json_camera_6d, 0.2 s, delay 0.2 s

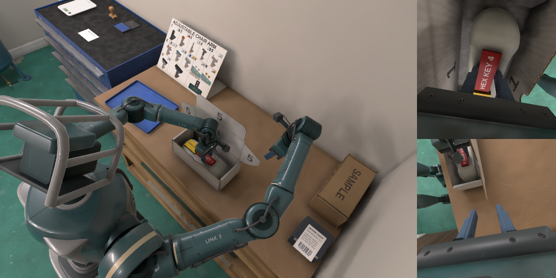R 229 48 933, -29 37 88, 68 -57 46, 40. L -8 80 1165, -6 59 80, -69 56 -46, 34. Base. Camera 1845, 5 -59 -80
{"right": {"position": [0.229, 0.048, 0.933], "rotation": [-0.672, -0.735, 0.090, 0.682, -0.568, 0.461], "gripper": 0.040}, "left": {"position": [-0.008, 0.080, 1.165], "rotation": [0.720, 0.583, -0.376, -0.692, 0.555, -0.462], "gripper": 0.034}, "base": [0.000, 0.000, 0.000]}

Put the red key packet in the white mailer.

{"right": {"position": [0.229, 0.048, 0.934], "rotation": [-0.672, -0.735, 0.090, 0.683, -0.567, 0.461], "gripper": 0.040}, "left": {"position": [-0.008, 0.081, 1.167], "rotation": [0.720, 0.584, -0.376, -0.692, 0.555, -0.463], "gripper": 0.045}, "base": [0.000, 0.000, 0.000]}
